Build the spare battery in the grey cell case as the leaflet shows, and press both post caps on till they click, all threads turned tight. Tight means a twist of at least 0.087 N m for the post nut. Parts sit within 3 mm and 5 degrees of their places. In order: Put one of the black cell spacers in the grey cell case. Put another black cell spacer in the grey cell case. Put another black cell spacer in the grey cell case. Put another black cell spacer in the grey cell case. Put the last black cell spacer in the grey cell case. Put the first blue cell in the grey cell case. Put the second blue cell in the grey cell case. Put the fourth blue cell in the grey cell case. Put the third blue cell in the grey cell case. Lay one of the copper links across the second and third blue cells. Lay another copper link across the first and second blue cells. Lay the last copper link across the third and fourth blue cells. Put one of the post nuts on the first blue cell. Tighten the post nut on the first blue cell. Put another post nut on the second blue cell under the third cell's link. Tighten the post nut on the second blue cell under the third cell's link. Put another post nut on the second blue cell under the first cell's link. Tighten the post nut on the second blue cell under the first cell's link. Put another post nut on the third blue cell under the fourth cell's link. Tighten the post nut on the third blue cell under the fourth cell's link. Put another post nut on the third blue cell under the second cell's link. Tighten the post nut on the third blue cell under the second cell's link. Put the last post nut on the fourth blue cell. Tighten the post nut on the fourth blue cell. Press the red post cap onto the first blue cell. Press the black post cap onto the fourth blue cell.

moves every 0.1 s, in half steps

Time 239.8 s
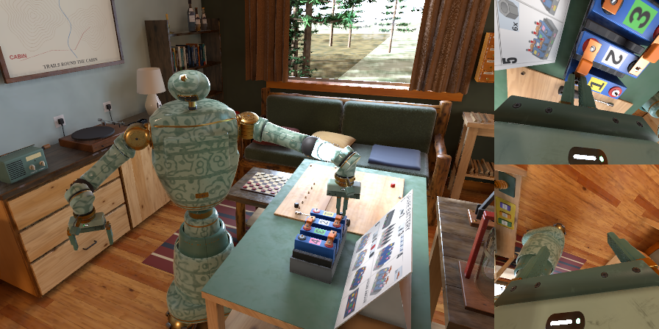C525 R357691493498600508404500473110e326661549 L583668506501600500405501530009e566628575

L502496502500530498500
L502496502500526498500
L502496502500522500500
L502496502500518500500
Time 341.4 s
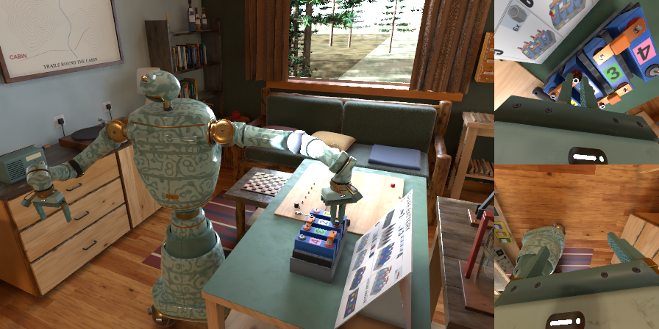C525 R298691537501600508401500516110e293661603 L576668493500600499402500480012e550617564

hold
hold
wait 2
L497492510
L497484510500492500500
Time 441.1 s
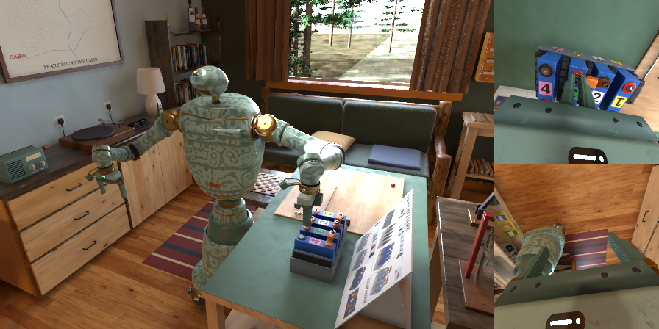C525 R338691588503600508406500534110e347661654 L549667489500600500542500591009e584628556

L503506504
L503508504
hold
L501502504
hold
R501500504
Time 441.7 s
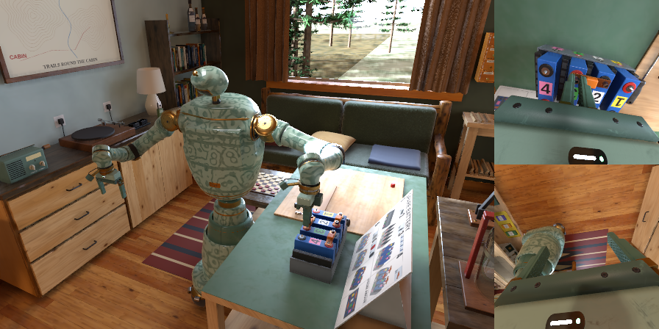C525 R338691587503600508406500534110e347661654 L549667489500600500542500591009e584628556

hold
hold
hold
L503502506500544500500
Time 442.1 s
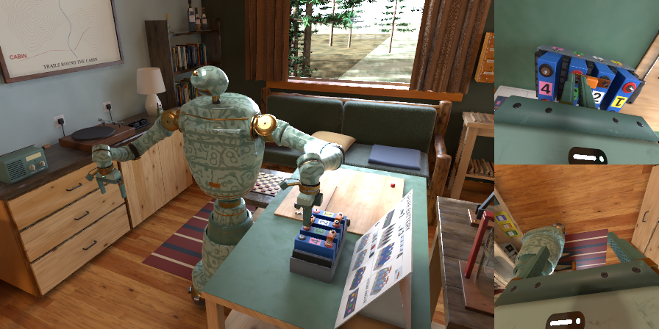C525 R338691588503600508406500534110e346661654 L549667489500600500545500589009e584628556

L503502506500588500500
L503502504500606500500e471540476
L503502506500608500500
L503504506498610500500
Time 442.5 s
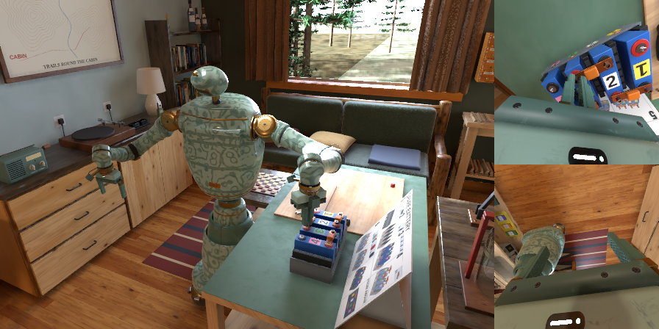C525 R338691587503600508406500534110e346661654 L549667489500600500594500533009e583631555

L503504504498610500500e475526479
L503504504500610500500
L503504504500610500500e479512477
L501504506500608500500e482504480
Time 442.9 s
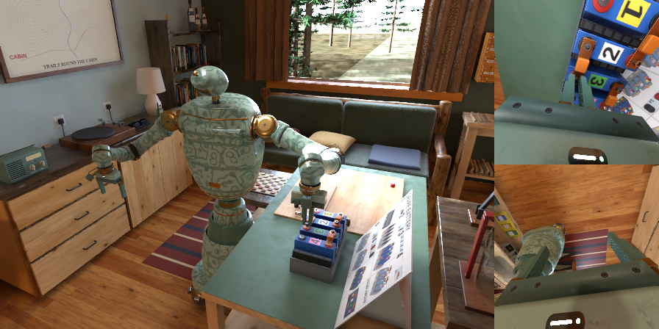C525 R338691588503600508406500534110e346661654 L550667489499600500589501455009e582633555

L501504506500610500500
L501504506500610500500e477516477
L501504506500610500500e478514479
L501504506500610500500
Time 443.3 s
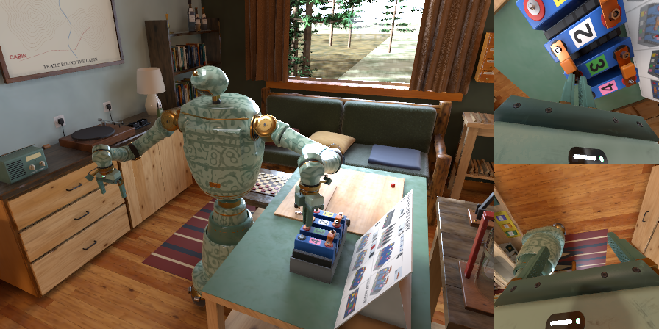C525 R338691587503600508406500534110e346661654 L550667489500600500530500405009e582632555

L501504506500610500500e477516477
L501504508500610500500e480510479
L501504508500610500500e482506480
L501504508502610500500e478516479
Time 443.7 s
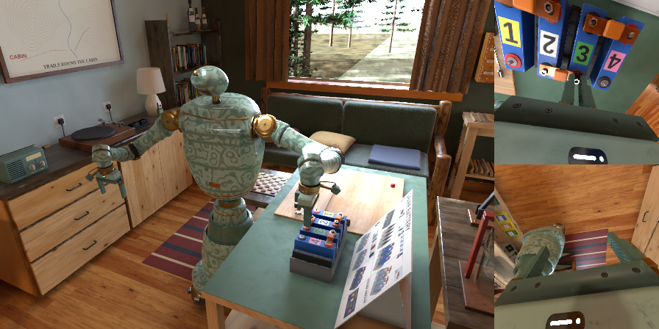C525 R338691587503600508406500534110e347661654 L550667489500600500452500412009e582632555

L501504508502610500500e477518479
L501504508500610500500e480514481
L501504508500608500500e480514481
L501504508502610500500e478518479
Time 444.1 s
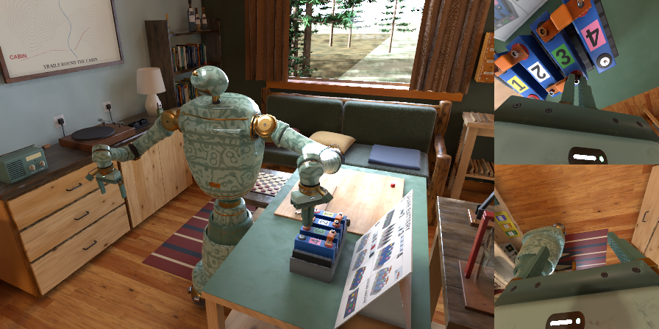C525 R338691587503600508406500535110e347661654 L550667489501600500404501473009e582632555

L501504508502610500500e478516479
L503504510500608500500e478518481
L503504510500608500500e480518483
L503504508502610500500e475524479
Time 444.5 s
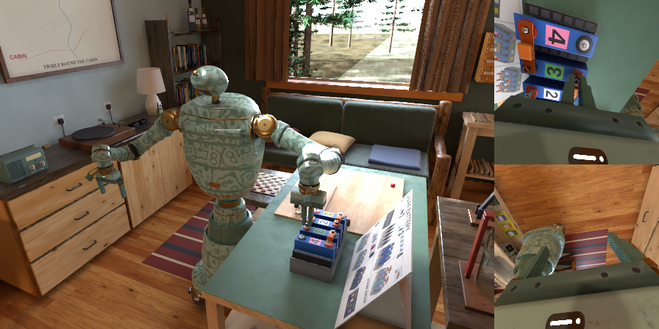C525 R338691587503600508406500535110e347661654 L549668489500600499413501550009e582633555

L503504508502602498500
L503500508500566500500
L505498509500526500500
hold
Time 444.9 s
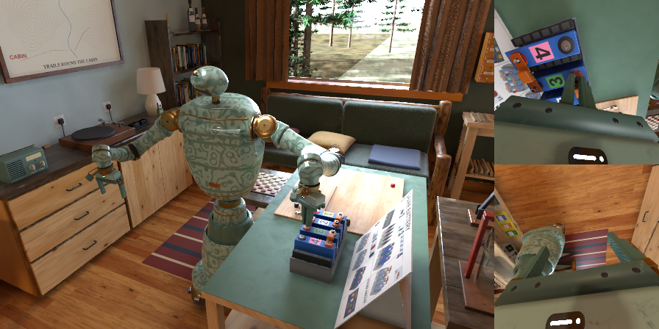C525 R338691587503600508406500534110e346661654 L549668489500600500440500580009e581635555

hold
L501500508500500500500
hold
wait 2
L503500508500498500510
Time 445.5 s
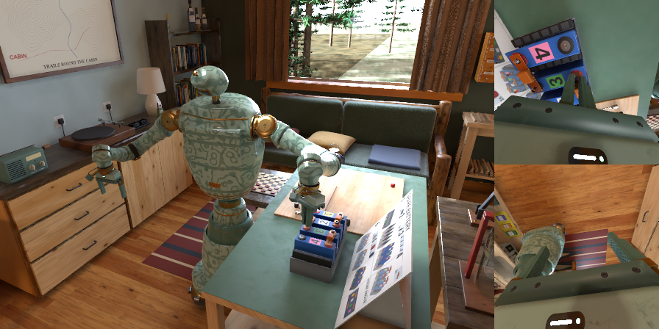C525 R338691587503600508406500534110e346661654 L549668489501600499441501580009e581635555

L503500508500498500503
hold
L503496504
L505490505500494502500
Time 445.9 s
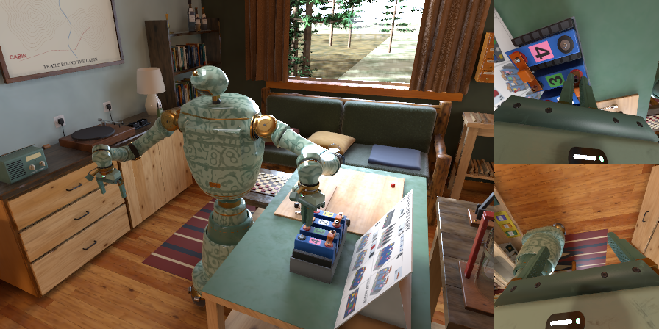C525 R338691587503600508406500534110e347661654 L549667489501600500440501580012e581635555

L505490507500462502500e488488480
L503498506500422502504e494478483
L503502504500398500500
L503502504500392500500
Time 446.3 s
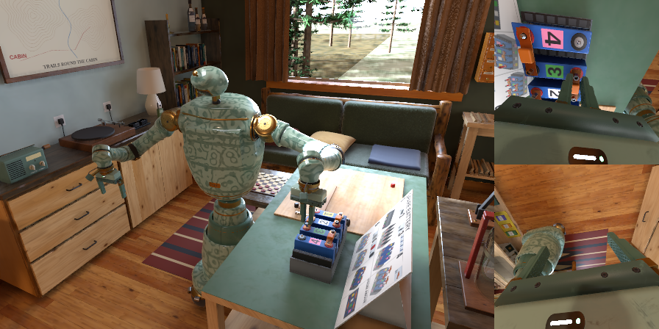C525 R338691588503600508406500534110e346661654 L549665489501600500410501544016e583628555

L503502504500394502500
L503502506498392502500
L501502504498392502500
L501502504500394500500
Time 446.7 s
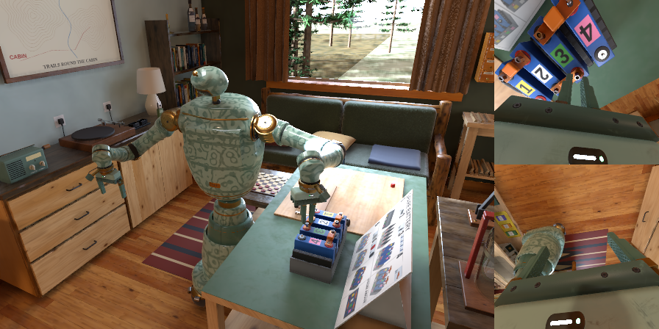C525 R338691588503600508406500534110e346661654 L549665489501600500405501469016e585624556

L501502504500392500500
L501502504500392500500
L501502504500392502500
L501502504500392502500
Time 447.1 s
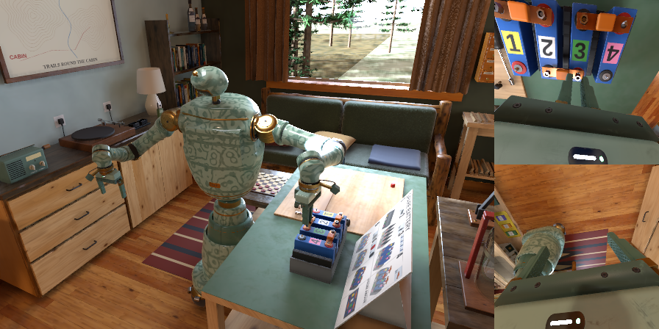C525 R338691588503600508406500534110e346661654 L549665490500600501456501410016e585622556

L501502504500394500500
L501502504500392500500
L502502502500392500500
L502502502500392500500
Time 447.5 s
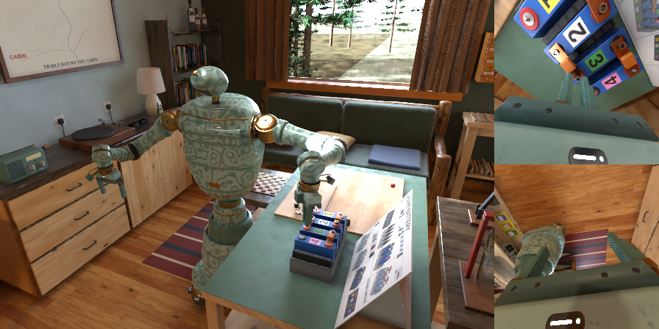C525 R338691588503600508406500534110e346661654 L549665490500600501531501405016e586620556

L501502504500392500500
L501502504498394500500
L501500504498392500500
L502502502500396502500
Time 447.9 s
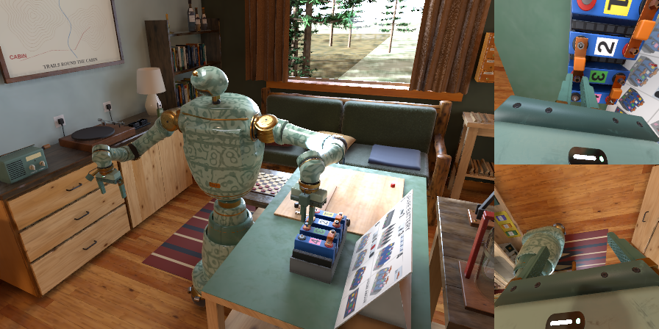C525 R338691588503600508406500534110e346661654 L549665490500600500589500455016e586619557

L502508502500422502500
L501516504500458500500
L501514504500484500500
hold
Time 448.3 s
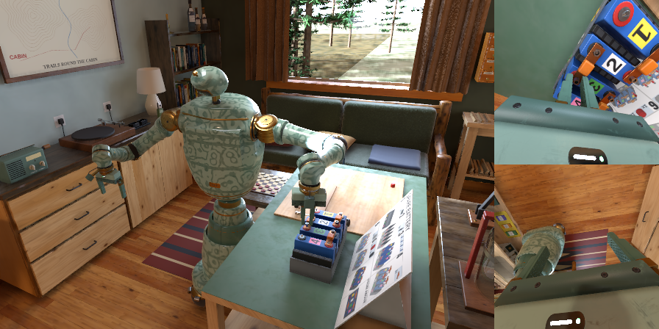C525 R338691588503600508406500534110e346661654 L550667490500600500600500492016e586619557

hold
L499500504500500500484
hold
hold
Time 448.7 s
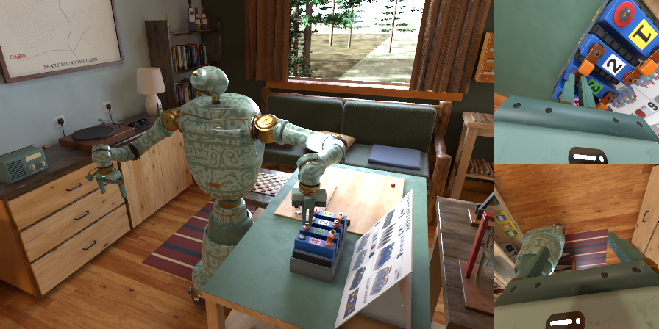C525 R338691587503600508406500534110e346661654 L550667490500600500600500492009e586619557

hold
L502502502500504502500
L502502502500536502500
L502502502500578500500
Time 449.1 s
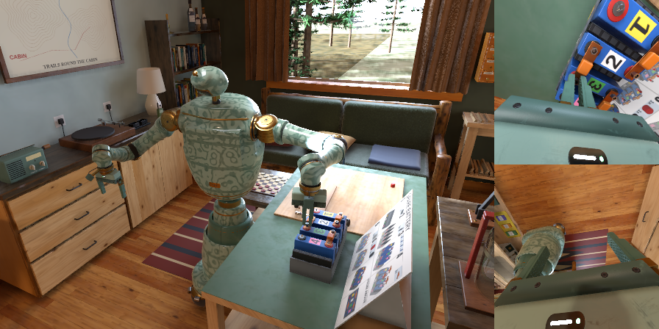C525 R338691588503600508406500534110e346661654 L550667490499600501597501475009e586619557

L499502504498602500500
L499502504500608500500
L499502504500610500500
L498502504500610500500
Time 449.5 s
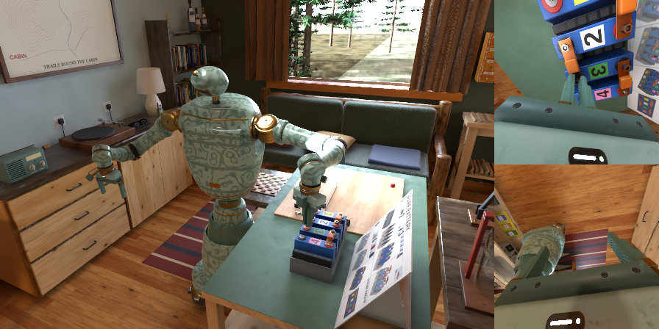C525 R338691587503600508406500534110e346661654 L550667489500600500550500414009e586620557

L497502506500610502500
L497502506502610502500
L497502508502608500500
L497502508500610500500
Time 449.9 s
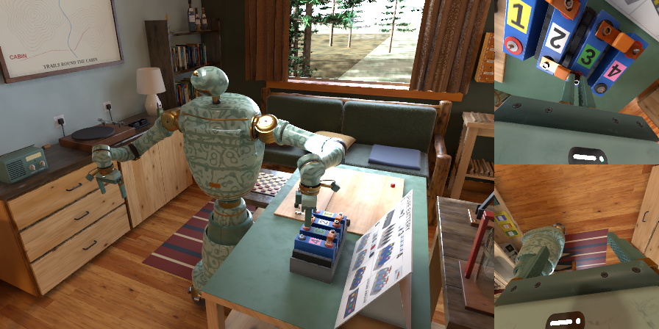C525 R338691587503600508406500534110e346661654 L550668489501600500474501404009e585622556

L497502508500612502500
L497502510502610500500
L497502510502610500500
L499502510502608500500
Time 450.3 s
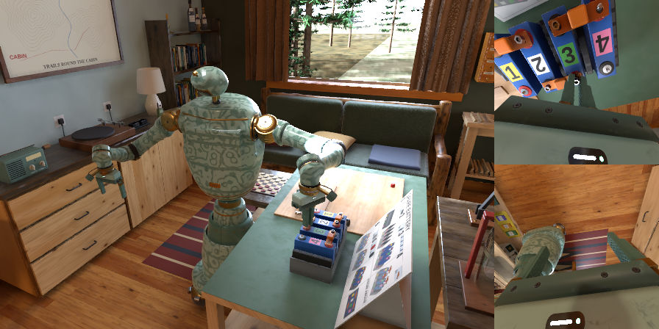C525 R338691587503600508406500534110e346661654 L550668489501600500413501451009e585624556

L499502510502610500500
L499502510502610500500
L501502510502610500500
L501502510502608500500
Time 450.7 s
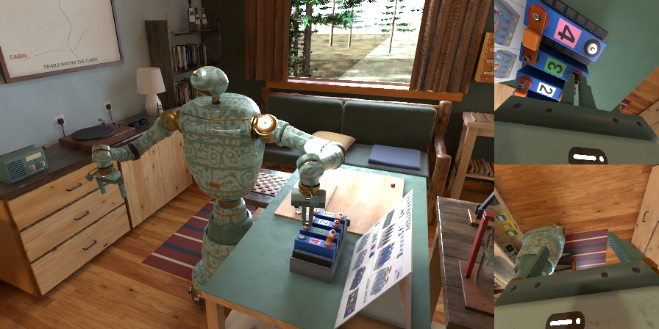C525 R338691587503600508406500535110e346661654 L549668489501600499404501528009e585626556

L503502510502610500500e473538476
L503502510502606500500e473540478
L505502509500574500500e475534479
L505502509500532500510
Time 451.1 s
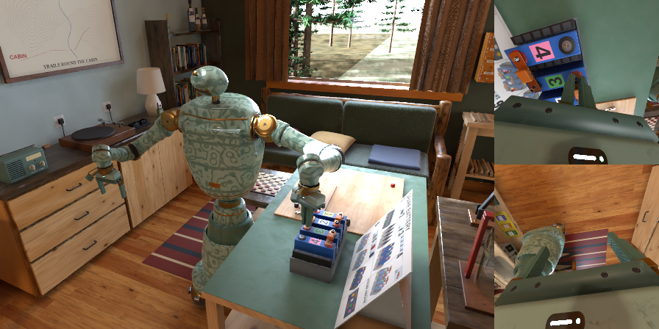C525 R338691588503600508406500534110e346661654 L549668489500600499439501579009e583630556

L505502509500506500503
hold
hold
hold
